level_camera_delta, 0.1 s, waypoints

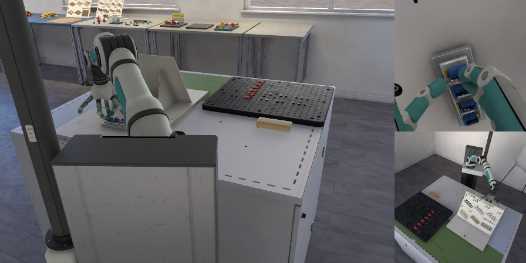R -392 579 1324, 1 99 15, 100 -1 -2, 148, tips 0 -118 127, 10 -3 147, 6 8 147, -69 95 129, -22 -9 145. Base. Camera 624, -2 45 89, 100 4 0

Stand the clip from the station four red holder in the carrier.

R500505500499500500499t500500500i498501499m499497498r500500499l503501499 B500500500
